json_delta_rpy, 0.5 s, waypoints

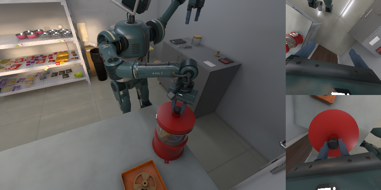R 595 -241 327, 0 0 -100, -98 -20 0, 32. L 318 269 577, 0 0 -100, 0 100 0, 110. Base. Camera 763 -653 775, -52 54 -66, 72 70 1

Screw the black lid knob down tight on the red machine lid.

{"right": {"position": {"x": -0.8, "y": -0.6, "z": 0.0}, "rotation": {"roll": 0.6, "pitch": 0.0, "yaw": -61.0}, "grip": 0.00}, "left": {"position": {"x": -0.3, "y": 0.1, "z": 0.7}}, "base": {"forward": -0.1, "left": 0.1, "turn_left": 0.0}}
